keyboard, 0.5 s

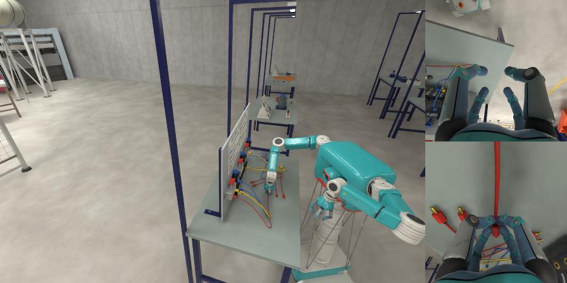R 421 1180 1275, 4 97 23, -54 -17 82, 13, tips 0 -10 122, 8 0 122, 0 16 122, -18 0 122. L 556 910 802, -21 98 2, 65 15 -75, 44, tips 0 28 123, 29 0 123, 0 -29 123, -29 0 123. Base. Camera 1230, -1 48 88, 100 2 0

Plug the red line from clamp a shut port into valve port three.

R> a27 r24 w6 q23 x13
